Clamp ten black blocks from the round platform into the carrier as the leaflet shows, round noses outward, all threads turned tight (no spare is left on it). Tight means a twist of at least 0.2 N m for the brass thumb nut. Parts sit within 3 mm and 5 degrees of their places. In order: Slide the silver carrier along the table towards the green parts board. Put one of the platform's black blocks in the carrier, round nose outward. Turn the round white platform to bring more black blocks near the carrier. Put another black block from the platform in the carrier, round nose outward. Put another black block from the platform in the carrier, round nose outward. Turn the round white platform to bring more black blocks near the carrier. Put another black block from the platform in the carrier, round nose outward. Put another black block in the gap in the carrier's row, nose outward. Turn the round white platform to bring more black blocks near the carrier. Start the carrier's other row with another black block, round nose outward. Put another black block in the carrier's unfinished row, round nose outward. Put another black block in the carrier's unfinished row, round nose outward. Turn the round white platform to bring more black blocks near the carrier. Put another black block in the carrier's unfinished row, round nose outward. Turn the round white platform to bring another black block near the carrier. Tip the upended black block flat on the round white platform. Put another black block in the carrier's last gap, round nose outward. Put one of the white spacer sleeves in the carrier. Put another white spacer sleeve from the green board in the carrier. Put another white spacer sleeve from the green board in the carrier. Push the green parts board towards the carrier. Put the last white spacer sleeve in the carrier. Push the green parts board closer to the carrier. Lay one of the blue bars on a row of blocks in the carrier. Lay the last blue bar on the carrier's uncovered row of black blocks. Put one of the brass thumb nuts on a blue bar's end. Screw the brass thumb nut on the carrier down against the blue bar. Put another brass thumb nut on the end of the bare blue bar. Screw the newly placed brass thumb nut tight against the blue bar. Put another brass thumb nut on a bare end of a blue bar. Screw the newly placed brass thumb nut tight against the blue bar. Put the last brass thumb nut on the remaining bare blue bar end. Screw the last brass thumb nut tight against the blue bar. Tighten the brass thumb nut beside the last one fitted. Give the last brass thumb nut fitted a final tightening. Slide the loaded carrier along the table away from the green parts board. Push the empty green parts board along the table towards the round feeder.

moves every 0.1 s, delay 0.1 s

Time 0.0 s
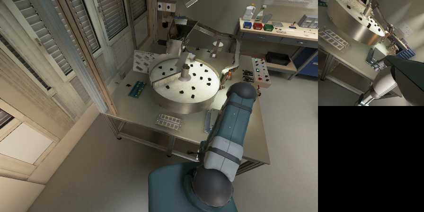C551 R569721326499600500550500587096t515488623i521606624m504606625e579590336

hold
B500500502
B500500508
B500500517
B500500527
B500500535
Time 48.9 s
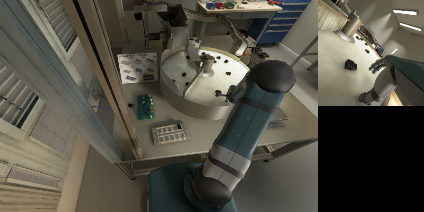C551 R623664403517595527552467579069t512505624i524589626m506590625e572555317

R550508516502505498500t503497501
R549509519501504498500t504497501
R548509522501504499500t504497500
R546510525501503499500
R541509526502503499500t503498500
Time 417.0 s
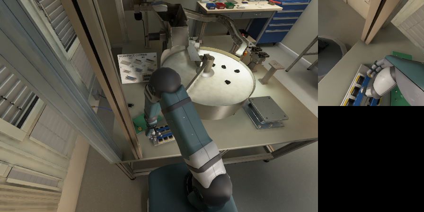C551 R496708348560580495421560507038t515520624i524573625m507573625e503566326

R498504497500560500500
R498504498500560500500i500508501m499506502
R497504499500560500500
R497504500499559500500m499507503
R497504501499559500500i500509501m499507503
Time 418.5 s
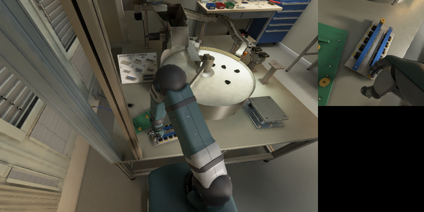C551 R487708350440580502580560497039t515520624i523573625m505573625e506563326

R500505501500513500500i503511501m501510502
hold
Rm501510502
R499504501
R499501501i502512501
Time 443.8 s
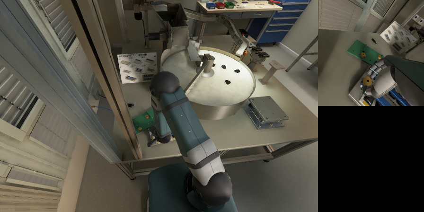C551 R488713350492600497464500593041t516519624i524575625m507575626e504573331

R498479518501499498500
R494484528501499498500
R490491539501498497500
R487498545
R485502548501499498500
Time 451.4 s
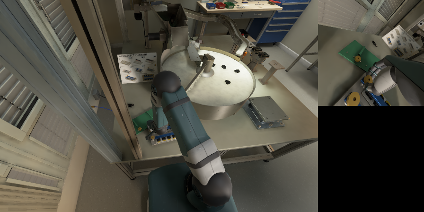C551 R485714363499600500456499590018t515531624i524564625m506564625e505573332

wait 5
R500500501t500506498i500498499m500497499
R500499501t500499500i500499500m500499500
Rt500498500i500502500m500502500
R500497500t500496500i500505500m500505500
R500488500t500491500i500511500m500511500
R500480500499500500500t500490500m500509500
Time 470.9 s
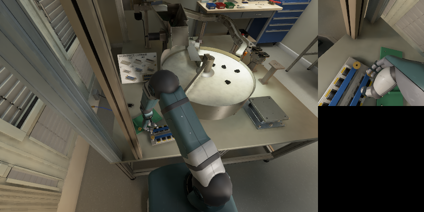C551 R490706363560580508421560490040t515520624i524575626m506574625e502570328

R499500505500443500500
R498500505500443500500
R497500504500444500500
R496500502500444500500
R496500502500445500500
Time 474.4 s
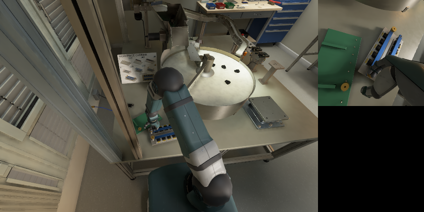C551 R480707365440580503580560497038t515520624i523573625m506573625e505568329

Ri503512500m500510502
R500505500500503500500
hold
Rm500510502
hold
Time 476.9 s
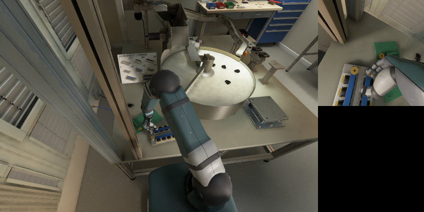C551 R489706362559580489422560515040t515520624i524574625m506574625e503570329

R501500505500443500500
R500500505500443500500
R499500504500443500500
R498500504500444500500
R497500504500444500500
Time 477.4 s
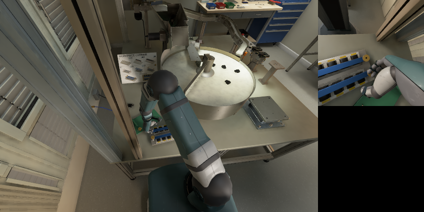C551 R489706367539580546448560440040t515520624i524574625m506574625e502569327

R496500503500444500500
R496500502500445500500
R496500501500449500500
R498504500500468500500
R500507499500492500500
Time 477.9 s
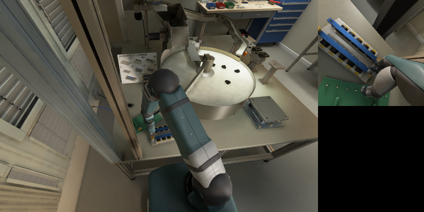C551 R484706369485580558520560423040t515520624i524574625m506574625e502568326

R502506499500520500500
R503504500500542500500
R504503499500554500500i500503501m500503501
R504503499500557500500i500504501
R504503498500557500500i501505501m500504502
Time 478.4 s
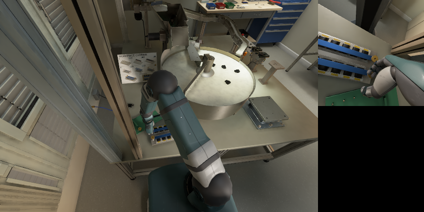C551 R487708367519580557475560424037t515520624i523571625m506572624e501569327

R503503498501557500500
R503504497501558500500i501506501m500505502
R502504497500559500500
R501504497500559500500i501506501m500505502
R501504497500559500500i501507501m500505502
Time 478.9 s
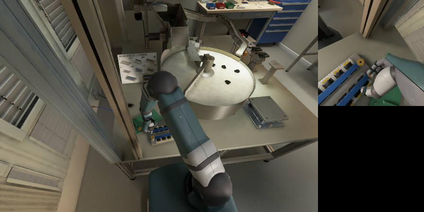C551 R489708364559580513422560482038t515520624i524572625m506573625e501571329

R500504497500559500500m500506502
R499504497500560500500
R498505497500560500500i501508500
R498504498500559500500m500506502
R498504499499559500500
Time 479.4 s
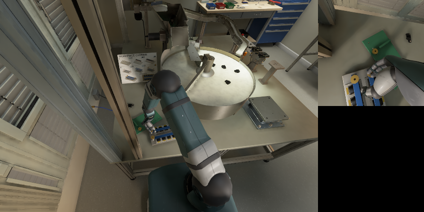C551 R487708360540580456446560560038t515520624i524572625m507573625e504571330

R497504500499559500500i500508501m499507502
R497504501499559500500i500508501
R497504501499558500500
R497504502499558500500i500509501m499508502
R498504502499557500500i501509501
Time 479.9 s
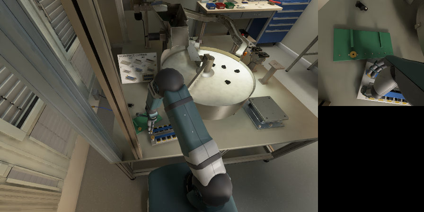C551 R483708360482580443524560576038t515520624i523573625m507573625e506570331

R499504503499556500500
R499505503499556500500
R500505504499556500500m500509502
R500504504499556500500i502510501
R501504504499555500500
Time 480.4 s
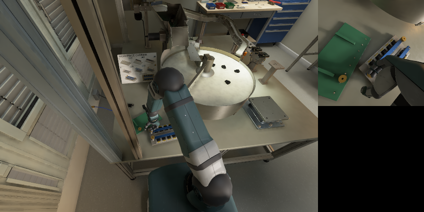C551 R480708363442580485577560521038t515520624i523573625m506573625e506568329

R501505504499551500500m500510502
R501505502500533500500
hold
R500505501500503500500
hold
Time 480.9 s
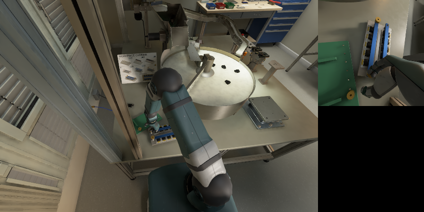C551 R481707366443580519576560475039t515520624i523574625m506574625e504568328

R500504500i503510501
R499501501
R499498501500497500500m501510502
R499498500500479500500i502509501
R499499498500459500500i501507501m501506501
R500501497500449500500i501504501m500503501
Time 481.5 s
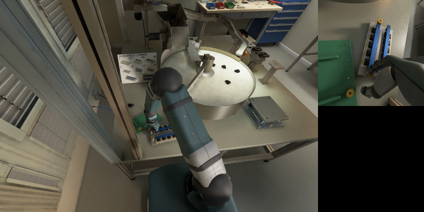C551 R480706365441580512578560484044t515520624i525579626m506579626e505567328

R500502496501447500500m500501500
R500502496501446501500i500501500m500499500
R500502496500445500500i499500500m500498500
R501502496500445500500i500499500m500496499
R503502496500445500500i500498500m500495499
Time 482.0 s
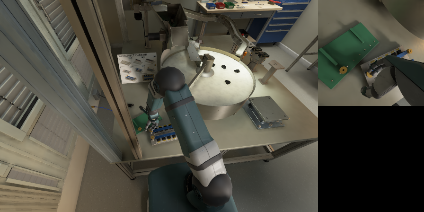C551 R481706361456580458558560555045t515519624i525580626m507580627e507568329

R504501496500444500500i500498499
R504501497500443500500i500498499m500497499
R504500499500443500500i499498499
R505500500500443500500i499498500
R505500501500443500500
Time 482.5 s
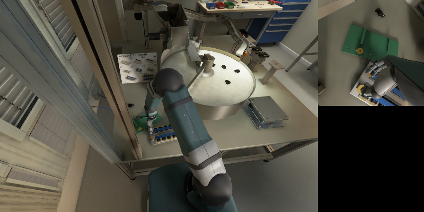C551 R485707359513580441483560578041t515519624i524576625m507575625e506570330

R505500502500443500500
R504500503500443500500i500499500
R504500504500442500500
R503500504500442500500
R502500504500442500500
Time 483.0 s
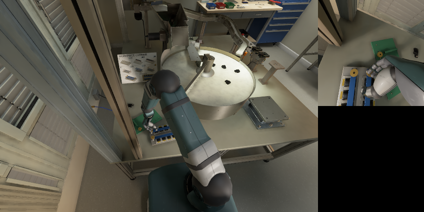C551 R489707362557580482424560524040t515520624i524574626m507574625e503570329

R501500505500443500500
R500500505500443500500
R499500505500443500500
R498500505500443500500
R497500504500444500500
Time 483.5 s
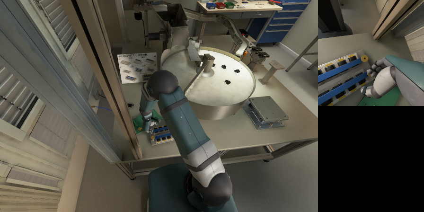C551 R489707366544580541442560445040t515520624i524574626m507574625e501569327

R496500502500444500500
R495500502500445500500
R496501501500449500500
R498504500500468500500
R500507499500492500500
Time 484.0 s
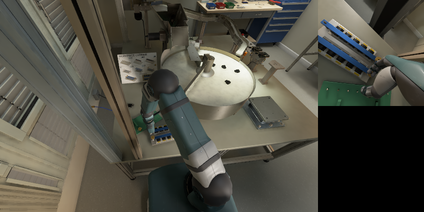C551 R485707369489580559515560422040t515520624i524574626m507574625e502568327

R502506499500520500500
R503504500500542500500m500502501
R504503499500554500500i501504500
R504503499500557500500i501505500m500504501
R504503498500557500500i501506501m500505502
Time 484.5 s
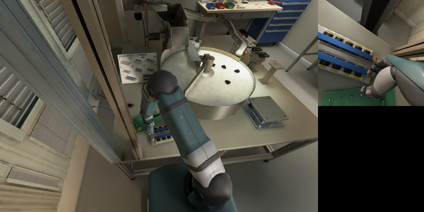C551 R487708368513580559483560422037t515520624i523571625m507572624e501569327

R503503498500557500500
R503504497500558500500i501506501m500505502
R502504497501559500500i501506501m500505502
R501504496501559500500
R501504497500559500500i501507501m499506502
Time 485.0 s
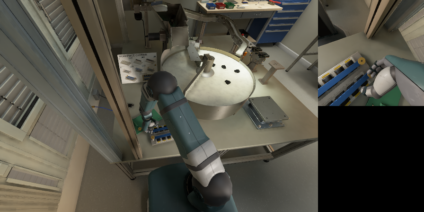C551 R489708364557580519424560474038t515520624i524572625m507573625e501571329

R500504497500559500500
R499504497500560500500i501508501m499506502
R498505498500560500500
R498505498500559500500m499507502
R498504499499559500500i501509501
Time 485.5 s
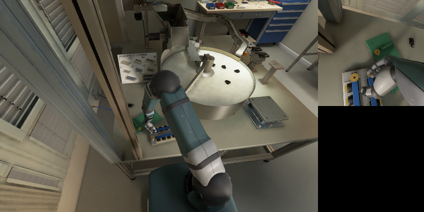C551 R487708360545580460441560554038t515520624i524572625m506573625e504571331

R497504500499559500500
R497505501499559500500
R497504501499558500500i500510500m500508502
R498504502499558500500
R498505502499557500500
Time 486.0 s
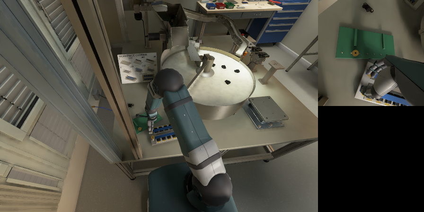C551 R483708360487580442516560579038t515520624i524573625m506573625e506570331

R498505502499557500500i501510501
R498505502499556500500m500508502
R499505503499556500500
R500505503499555500500m500508502
R500506503499555500500m500507502
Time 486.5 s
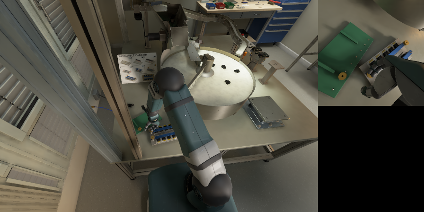C551 R480707363443580480575560528040t515520624i523575625m506575625e506568329

R500506503499552500500i501508501m500507503
R499506501499533500500i502508501
R498506500500513500500
hold
R498506500500502500500i501508501m499506502
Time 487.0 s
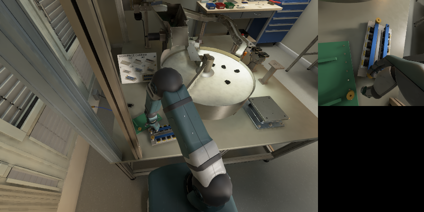C551 R481707366443580519576560475040t515520624i524575625m507575626e504568328

hold
Ri501507501
Rm499505502
R498502500
R497499500501497500500
R497499499501479500500m499504501
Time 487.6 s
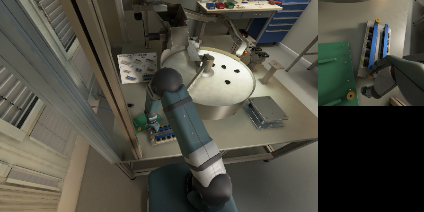C551 R481707366443580519576560474041t515520624i524576626m507576626e505567328

R498500497500459500500i501504500
R499501496500449500500i500502500m499500500
R499501496500447500500i500501500m500497499
R499501496501446500500i500499500m501496498
R501501496501445500500i500498500m501496498
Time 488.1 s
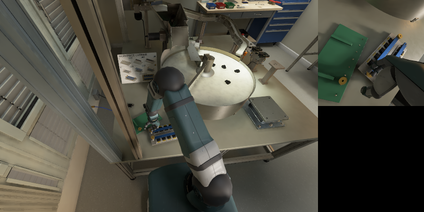C551 R480706363444580478575560528044t515520624i525580626m505579627e506567329

R502501496500445500500i500497500
R503501496500445500500i499497500
R504501497500444500500i499497499
R505500498500444500500
R505500499500444500500
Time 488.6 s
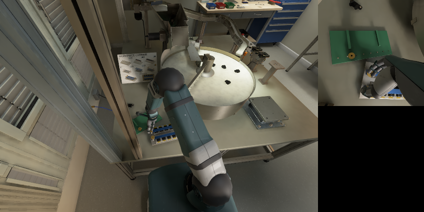C551 R483707359488580441515560578041t515519624i524576626m506575625e507569330

R505500500500443500500
R505500501500443500500
R505500502500443500500
R504500503500442500500
R503500503500442500500
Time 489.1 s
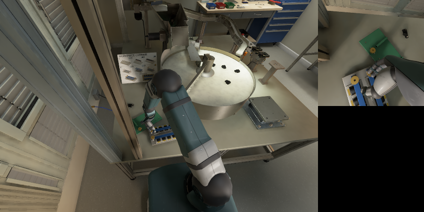C551 R488707360545580460440560553040t515519624i524575625m506575625e504571330

R503500504500442500500
R502500505500442500500
R501500505500442500500
R500500505500443500500
R499500504500444500500
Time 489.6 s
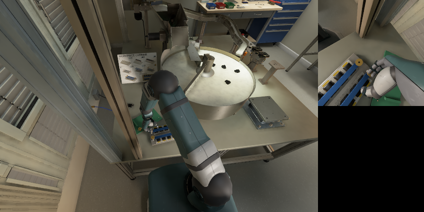C551 R490707365557580520425560473040t515519624i524575625m506575625e502570328

R498500504500444500500
R497500504500444500500
R496500503500444500500
R495500502500445500500
R496500501500449500500
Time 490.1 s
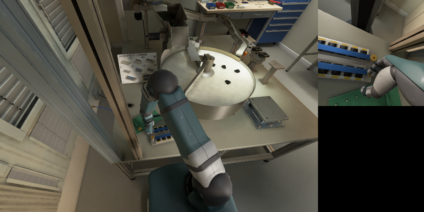C551 R487707368512580559484560422040t515519624i524575625m506575625e502568327

R498504500500467500500
R500509499500491500500
R503508498500521500500
R504507499500544500500
R504506499500555500500i501504501m500505502
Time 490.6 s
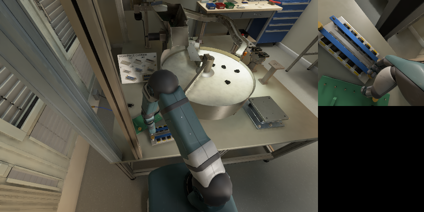C551 R485708368490580559513560421036t515519624i523571624m506571624e501569328

R503506499500558500500i501506502
R503506499501559500500i502507502m499508503
R502506499501559500500i502508502m499509503
R502507499501560500500i501507501m499509503
R501507500501561501500i500500499m498510503
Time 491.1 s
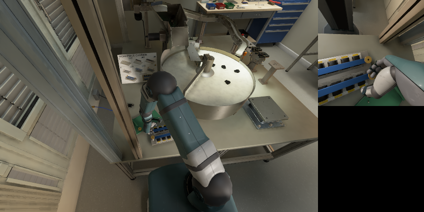C551 R489708365546580539441560446038t515520624i524575626m508570624e500571329

R501507501501561501500i499498499m498511504
R501507501501561500500i499497499m498512504
R501507501500562500500m497512504
R501507502500558500500m497513504
R502504503500539500500
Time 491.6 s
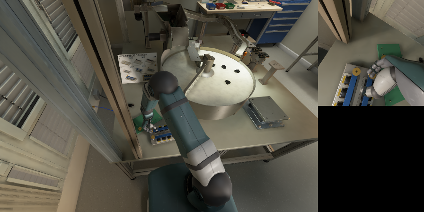C551 R488708361557580480425560527038t515520624i524575625m509571625e503572330

R503501504m496514503
R503498504m495513503
R502495504m495513502
R501495504
Rm497508501
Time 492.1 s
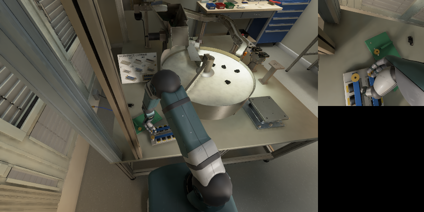C551 R488707360547580463437560550042t515520624i525575625m504578627e504570330

Rm498503500
Rm499501500
Rt500502500i500498500m503496499
R499501501503500502500m504494498
R499502501507500504500m504493498
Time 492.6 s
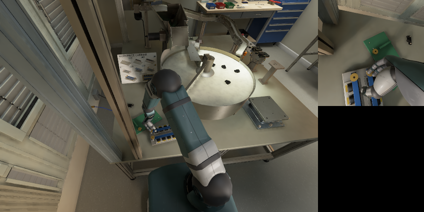C551 R488706360547580463438560551042t515520624i524574625m504580627e504570329

R499502501512500506500m502494499
R499502501515500508500t500503500i500499500m501498500
R498502500516500509500t499500500m500497500
R498503501517500509500t500503500i500498500
R498503501517500509500t500499500i500500501
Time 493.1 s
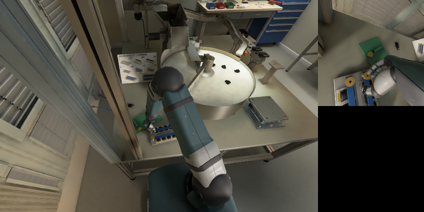C551 R487708362535592484431537562035t515522624i524572625m507573625e505566327

R498503501516500509500i500501500
R498504500516500509500i500501500
R499504500516500509500
R499503501513500507500
R499502501509500505500
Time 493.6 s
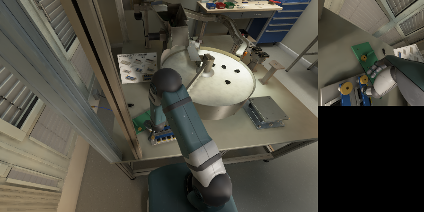C551 R485709363520597512428507569035t515522624i524572625m506572625e504568328

hold
hold
hold
R499505500t500505500i500494500m500494500
R498510500t500512500i500488500m500488500
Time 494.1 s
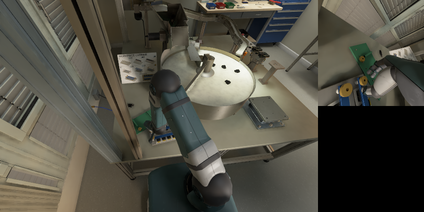C551 R485710364517597517428500569035t515522624i524572625m506572625e504570329

R498512500i500488500m500488500
R499510500t500503500i500498500m500499500
R500506500501500500500t501510497i499497498m500498498
Rt503524491i498491496m499492495
Rt505536483i498483493m499484492
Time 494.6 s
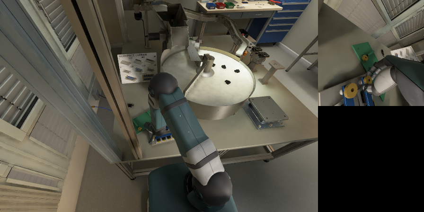C551 R484715363517597517427500569019t514529624i523563625m506563625e502575331

R499500501500500500500m499486493
Rt506535484i497481493m499485493
hold
hold
R499499501500501501500
R500499502497505503500
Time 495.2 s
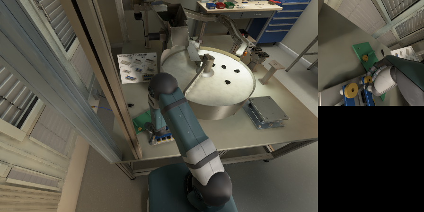C551 R484715363517597517427500569015t513531624i523562625m505560624e502575331

R500499503495510505500
R500499503494513507500
R501499503494514508500
R501499503494514508500t510536483i498483494m501486494
R501499503495514508500
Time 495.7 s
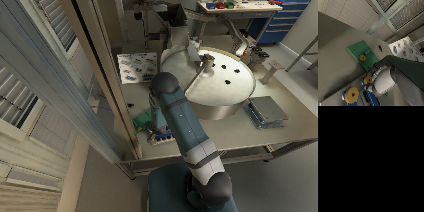C551 R484715363510599507440500580015t510531624i523561625m505560624e503574332

R501499503496514508500
R501499502496514508500
R501499502496514508500t513535484i497485494
R502499502496514509500
R502499502497514509500t516534485i497487494
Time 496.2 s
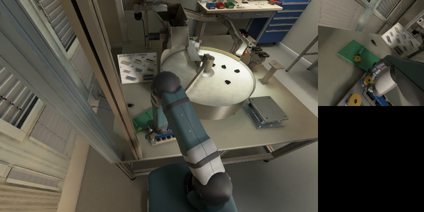C551 R484715364496600498461500592014t507531623i524559625m507561624e505574332

R502500502497514509500
R502500501498514510500t518532485
R502500501498513510500t519532486m498486494
R501500501499508506500
Rt520532485i496484493m499486493
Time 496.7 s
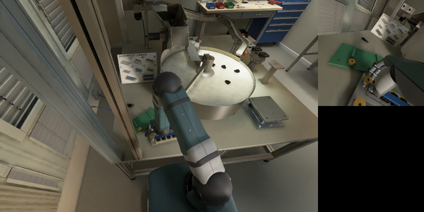C551 R485715364478598496484500599013t507533623i525561625m506560624e506576334

R499499502500501501500
Rt521533484i496483493
R500500500500500500500
hold
Rt522534484
